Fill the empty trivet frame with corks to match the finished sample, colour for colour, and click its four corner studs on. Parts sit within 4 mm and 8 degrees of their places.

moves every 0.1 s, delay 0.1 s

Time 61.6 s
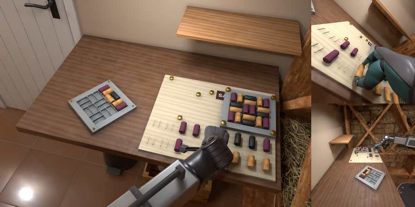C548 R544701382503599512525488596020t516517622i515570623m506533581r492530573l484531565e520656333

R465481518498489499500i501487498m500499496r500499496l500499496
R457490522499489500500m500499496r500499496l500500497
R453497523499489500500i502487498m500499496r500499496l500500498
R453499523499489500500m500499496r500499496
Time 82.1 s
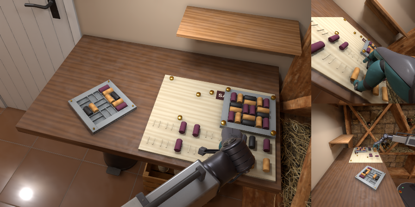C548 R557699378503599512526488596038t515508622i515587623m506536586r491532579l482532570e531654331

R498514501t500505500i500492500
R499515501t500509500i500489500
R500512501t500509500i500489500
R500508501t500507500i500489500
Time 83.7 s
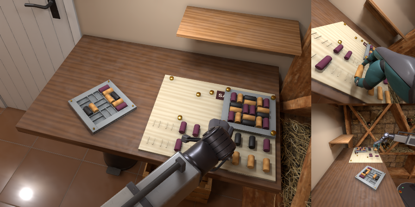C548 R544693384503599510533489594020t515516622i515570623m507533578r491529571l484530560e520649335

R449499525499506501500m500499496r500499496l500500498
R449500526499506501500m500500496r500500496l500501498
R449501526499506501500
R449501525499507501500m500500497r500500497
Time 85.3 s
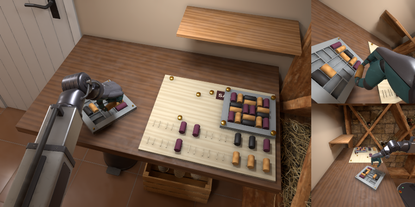C548 R457693426502600503568497573020t514516622i515570623m507532570r492528565l483531556e440647375

R451503524499506502500
R456505522499506502500t502514497r500500498
R463508519499506501500
R475510513499505501500
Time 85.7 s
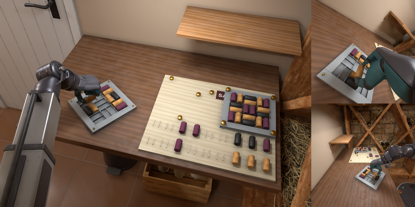C548 R437695436501600501575499566020t514516622i515570623m507532570r492528565l483531556e421647388

R486511507499504501500
R495507503
hold
hold
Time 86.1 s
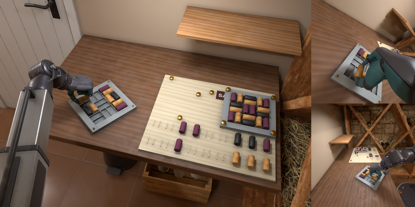C548 R431698438500600500578500563020t515516622i515570623m507532570r492528565l483531556e414650393

R501500500500500500500
R501501501
R502507501
R503512501
R503513501
R501512501
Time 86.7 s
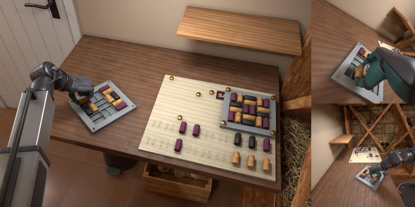C548 R431700438500600500578500563020t515516622i515570623m507532570r492528565l483531556e414652393

R501509501
R500506500
hold
hold
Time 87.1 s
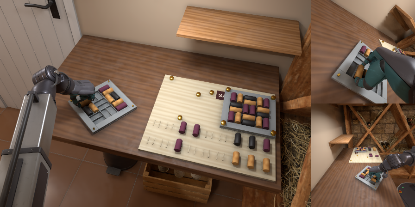C548 R432705439500600500578500563020t515516622i515570623m507532570r492528565l483531556e414655393

R501500501
hold
hold
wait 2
R501500500
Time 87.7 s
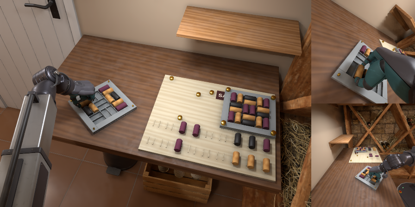C548 R432705438500600500578500563020t515516622i515570623m507532570r492528565l483531556e414656393

hold
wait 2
R501501500t501507499i501494499r500500499
Rt500499500i499500500r500500501l499500500
R501501501i500501500r499500500l500500499
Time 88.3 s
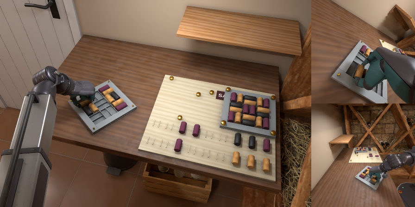C548 R432705438500600500578500563020t515516622i515570623m507532570r492528565l483531556e414656393

Rt500499500r500500499l501500500
Rt500499500i501500500r500500499l501500500
Rt500499500i500501500
Rt500495500i500505500m500500501r500500501l500500501
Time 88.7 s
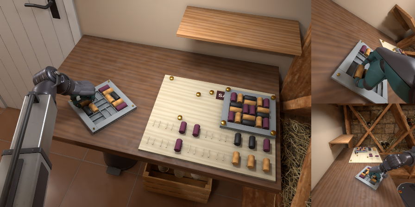C548 R432705438500600500578500563023t515514622i515572623m507532569r492528565l483531556e415656393

R501499500t500491500i500511500m500501506r500501505l500500506
R501490500t500488499i500513499m500500509r500501506l499500510
R503480499i500510499m499502511l499500507
R516478495501497499500t500498500m499503509r500501503l499501508
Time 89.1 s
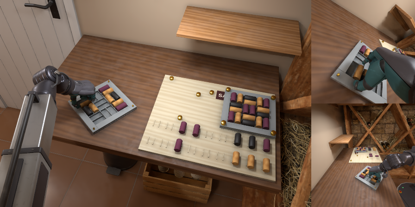C548 R432705438500600500578500563033t515508622i515579623m507532573r492529568l483531559e415654393

R531482490501493499500t500503501m499503508r500501503l500501506
R543489486501491499500t500504501m500503505l500501506
R548495485502491499500t500504500m500501503r499501503
R551498484502491499500t500503500m500501502r499501503
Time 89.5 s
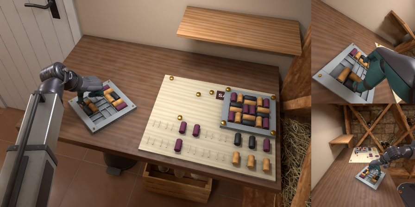C548 R441696435501600501573499568042t515504622i515587623m506535584r492530574l482531568e425648387

R551499484502491499500r499501503
R551500484502491499500l501501501
R551500484501491499500r500500501
R551500484501492499500
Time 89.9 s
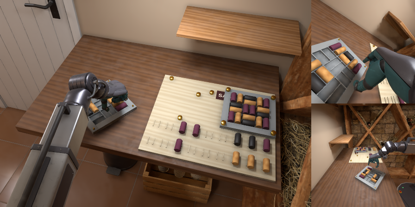C548 R462695429502600504563496577039t515507622i515587623m506536587r491531578l481532570e445649377

R551500484502492499500
R551500483502492499500
R551500483502491499500
R550500484501491498500
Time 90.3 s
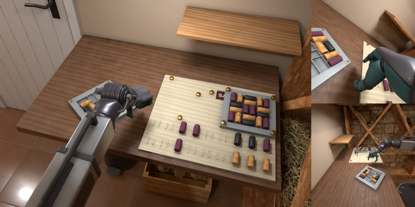C548 R484695421502600506553494585039t515508622i515587623m506536587r491531578l482532571e466649368

R551500484501492498500
R550501485502492499500
R550502484502491499500
R545503485501491499500
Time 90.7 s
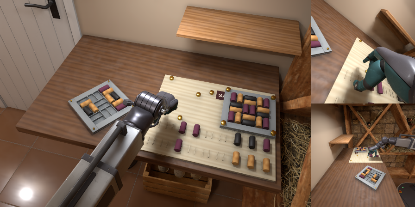C548 R508695414503600509540491591039t515508622i515587623m506536587r491531578l482532571e486650361

R538505488501492499500
R527507492501494499500
R516508495501495499500
R507505498
